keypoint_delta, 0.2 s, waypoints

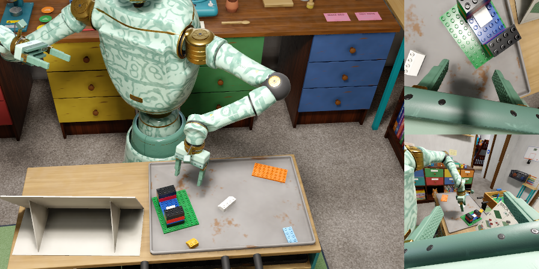R -450 1016 1326, 91 11 -40, -33 -39 -86, 110. L -18 1380 1151, -13 97 -22, -87 0 49, 80. Base. Camera 1490, 2 71 70, 100 -2 0

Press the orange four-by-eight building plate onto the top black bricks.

R500500500 L515498504510505503522504527 B500500500
